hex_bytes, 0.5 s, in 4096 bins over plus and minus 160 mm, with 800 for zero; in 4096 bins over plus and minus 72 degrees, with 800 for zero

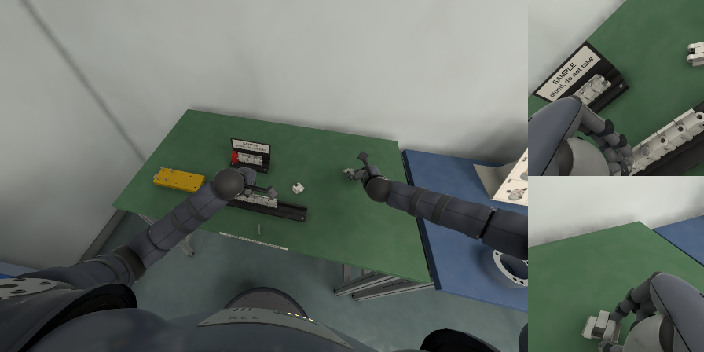R 353 617 461, -31 81 50, 84 -1 54, 10, tips 15 30 124, 16 66 126, 6 44 66, -10 41 59, -21 41 53. L -53 570 352, -5 100 0, -23 -1 -97, 0, tips 16 -36 124, 24 -51 126, 6 -52 125, -10 -41 61, -22 -40 55. Base. Head 7 54. Camera 651, 0 81 59, 100 0 0

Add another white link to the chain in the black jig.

8358047BD800800800FFF8008008008008008008008008008008008008008008008017FB80B800800800FFF800800800800800800800800800800800800800800800800800800800800
